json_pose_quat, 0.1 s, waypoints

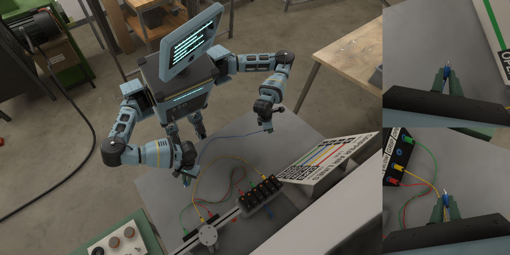R 475 -202 104, 23 -26 -94, -76 -65 0, 14. L 429 339 103, 16 29 -94, 86 -51 -1, 14. Base. Camera 881 -269 1119, -55 19 -81, 45 89 -10
{"right": {"position": [0.475, -0.202, 0.104], "rotation": [0.073, 0.893, -0.414, 0.160], "gripper": 0.014}, "left": {"position": [0.429, 0.339, 0.103], "rotation": [0.088, -0.856, -0.489, -0.145], "gripper": 0.014}, "base": [0.000, 0.000, 0.000]}

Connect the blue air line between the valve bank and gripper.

{"right": {"position": [0.523, -0.223, 0.109], "rotation": [0.053, 0.938, -0.297, 0.169], "gripper": 0.000}, "left": {"position": [0.483, 0.251, 0.108], "rotation": [0.065, -0.910, -0.378, -0.157], "gripper": 0.000}}
